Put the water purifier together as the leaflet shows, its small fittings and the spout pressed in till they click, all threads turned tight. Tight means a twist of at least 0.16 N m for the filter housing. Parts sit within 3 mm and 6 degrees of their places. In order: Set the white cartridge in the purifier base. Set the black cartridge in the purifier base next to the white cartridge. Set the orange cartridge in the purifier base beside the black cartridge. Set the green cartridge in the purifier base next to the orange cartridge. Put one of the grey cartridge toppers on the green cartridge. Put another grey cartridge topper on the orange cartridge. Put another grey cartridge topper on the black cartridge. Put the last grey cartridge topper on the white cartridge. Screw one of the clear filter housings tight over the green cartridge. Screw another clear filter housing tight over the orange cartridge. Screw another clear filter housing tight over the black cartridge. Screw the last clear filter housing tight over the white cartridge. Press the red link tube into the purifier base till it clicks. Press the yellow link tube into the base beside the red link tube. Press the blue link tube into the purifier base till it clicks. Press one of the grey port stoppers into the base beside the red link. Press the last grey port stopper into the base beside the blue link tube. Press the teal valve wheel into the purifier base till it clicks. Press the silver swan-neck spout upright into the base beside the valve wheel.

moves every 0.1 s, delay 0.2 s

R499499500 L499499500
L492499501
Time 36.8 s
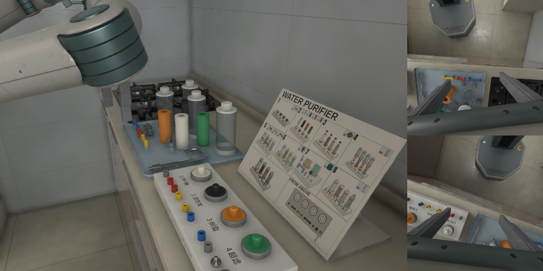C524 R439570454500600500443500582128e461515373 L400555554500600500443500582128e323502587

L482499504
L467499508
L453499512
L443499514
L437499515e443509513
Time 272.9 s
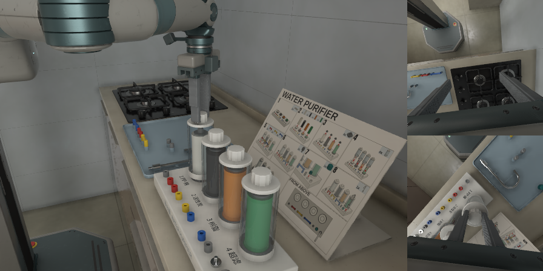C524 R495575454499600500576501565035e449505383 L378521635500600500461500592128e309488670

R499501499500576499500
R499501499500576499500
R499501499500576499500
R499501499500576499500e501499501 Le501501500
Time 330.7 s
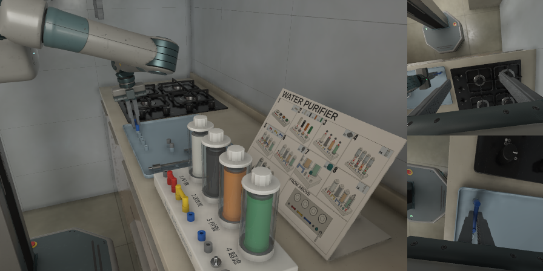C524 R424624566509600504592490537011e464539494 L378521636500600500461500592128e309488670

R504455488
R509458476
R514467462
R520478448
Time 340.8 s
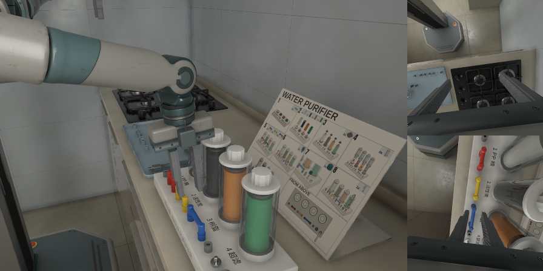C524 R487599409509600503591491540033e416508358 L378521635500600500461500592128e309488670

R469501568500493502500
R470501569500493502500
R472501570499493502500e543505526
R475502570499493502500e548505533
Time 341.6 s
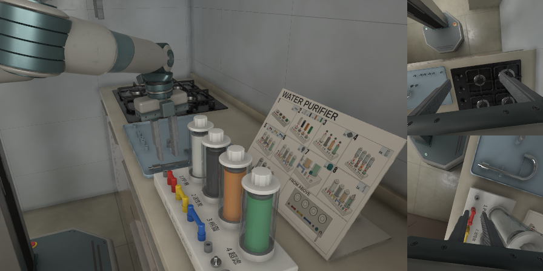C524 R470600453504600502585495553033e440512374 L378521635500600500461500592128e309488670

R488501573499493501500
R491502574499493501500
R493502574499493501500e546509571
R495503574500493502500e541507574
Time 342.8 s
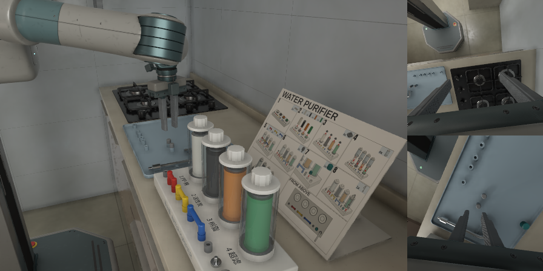C524 R466609516500600500574500567033e474522433 L378521636500600500461500592128e309488670

hold
hold
hold
hold
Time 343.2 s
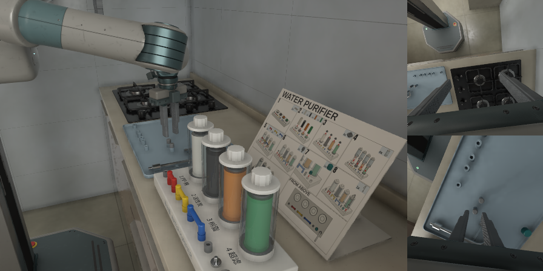C524 R466614517500600500574500567033e473525435 L378521636500600500461500592128e309488670

hold
hold
R500499498
R500499497
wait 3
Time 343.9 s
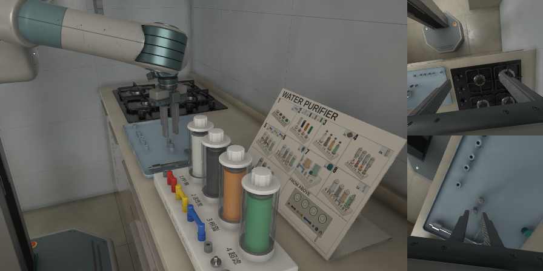C524 R466614517500600500574500567033e473525435 L378521636500600500461500592128e309488670

hold
R500508499
R500516499
R500524499
R500526499
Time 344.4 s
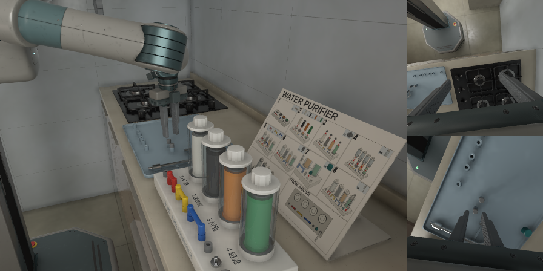C524 R466615517500600500574500567033e473526435 L378521636500600500461500592128e309488670

R500523499
R500517499500500499500
R499510499
hold
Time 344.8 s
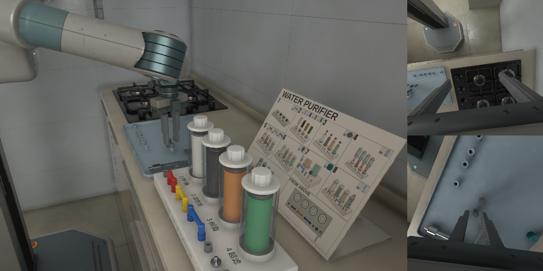C524 R467623517500600500574500567033e472531436 L378521636500600500461500592128e309488670

hold
R500500499500500500468
hold
hold
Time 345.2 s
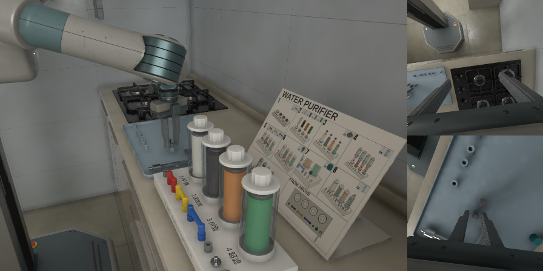C524 R466625517500600500574500567016e472532436 L378521636500600500461500592128e309488670

hold
R499499499
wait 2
R499488499
R500476498
R500462494e503477491
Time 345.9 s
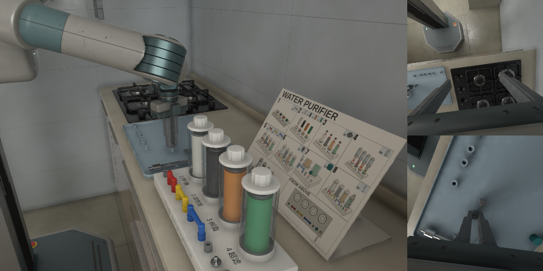C524 R466625517500600500574500567015e472531436 L378521636500600500461500592128e309488670

R500454487e503469486
R500453474500497500500e499469472
R501459460500494500500e494472459
R501467446500488501500e487477445
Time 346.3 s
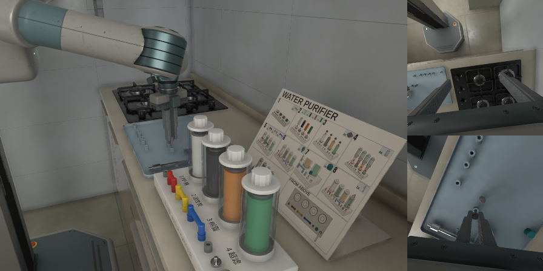C524 R467612514501600500574499568015e473523431 L378521636500600500461500592128e309488670

R501473437500484501500e482477440
R501476432499481500500
R501477431499480500500
R501477431499479500500
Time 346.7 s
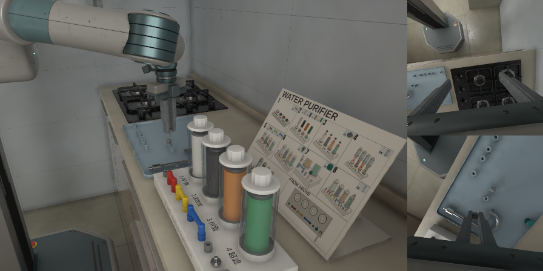C524 R467602496500600501562499578015e468515413 L378521636500600500461500592128e309488670

R502478431499479500500
R501479432499479500500
R501482434499481500500
R501490443500486500500
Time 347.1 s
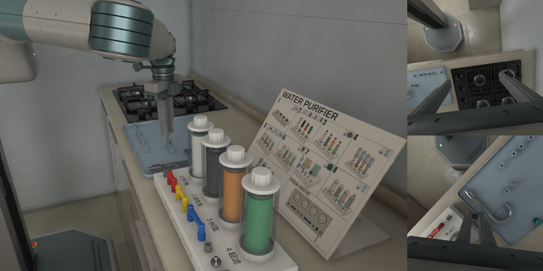C524 R468595474501600500543499590015e456511391 L378521636500600500461500592128e309488670

R500501453500491501500e468496465
R500518468
R500531479499498500500
R499537489
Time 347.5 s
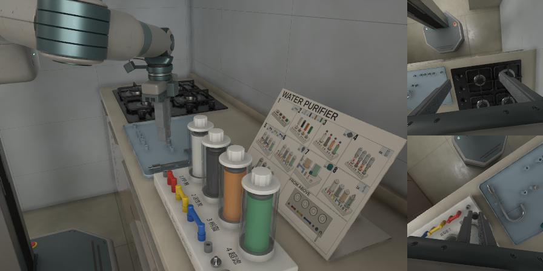C524 R468593459500600501531499595015e445509378 L378521635500600500461500592128e309488670

R500532495
R500521498
R499511499
hold
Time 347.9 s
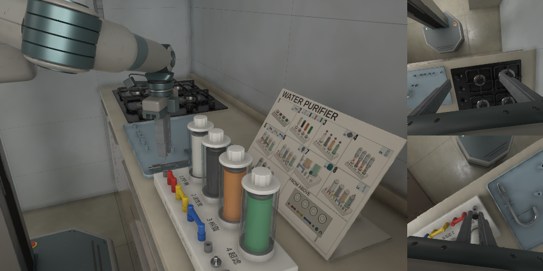C524 R469604456500600500530500595015e444513378 L379521636500600500461500592128e309488670

hold
hold
hold
hold
